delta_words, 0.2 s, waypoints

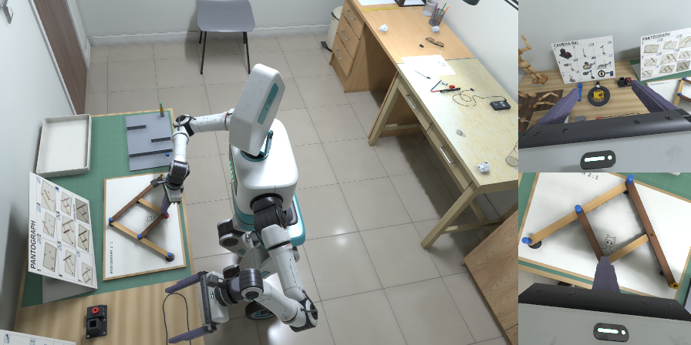R -283 1442 906, -30 95 -12, -37 0 93, 0. L -148 1133 368, -81 56 -15, -20 -4 98, 128. Base. Camera 1510, 7 78 62, 100 -8 0

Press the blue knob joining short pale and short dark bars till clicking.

R left 1 up 19 away 8 cw 3 L up 1 B500500500
